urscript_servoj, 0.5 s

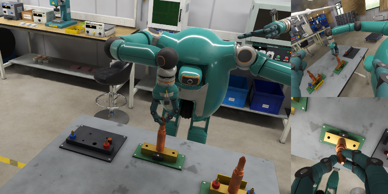R joints 102 37 -67 79 -84 96 -45, 506 -26 183, -2 5 -100, 35 -94 -5, 7, tips 0 -11 144, 12 12 146, -12 13 146. L joints 40 74 90 144 -39 93 -64, 133 241 449, 67 -72 -19, -73 -59 -34, 126, tips 0 75 145, 12 -74 147, -12 -74 147. Torso joints 470. Base. Camera 1267 120 681, -85 -25 -47, -31 95 6
servoj([1.7869, 0.6420, -1.1619, 1.3852, -1.4585, 1.6832, -0.7874]) # right
rq_move(242) # right
set_thumb([0.000, -0.011, 0.144]) # right
set_index([0.012, 0.012, 0.146]) # right
set_middle([-0.012, 0.013, 0.146]) # right
servoj([0.6952, 1.2980, 1.5730, 2.5104, -0.6878, 1.6214, -1.1137]) # left
rq_move(0) # left
set_thumb([0.000, 0.075, 0.145]) # left
set_index([0.012, -0.074, 0.147]) # left
set_middle([-0.012, -0.074, 0.147]) # left
set_torso([0.470])
set_base([0.000, 0.000, 0.0000])

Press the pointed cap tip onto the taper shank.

servoj([1.8465, 0.5923, -1.2164, 1.3781, -1.5074, 1.7404, -0.7430]) # right
rq_move(255) # right
set_thumb([0.000, 0.015, 0.129]) # right
set_index([0.012, -0.010, 0.136]) # right
set_middle([-0.012, -0.008, 0.136]) # right
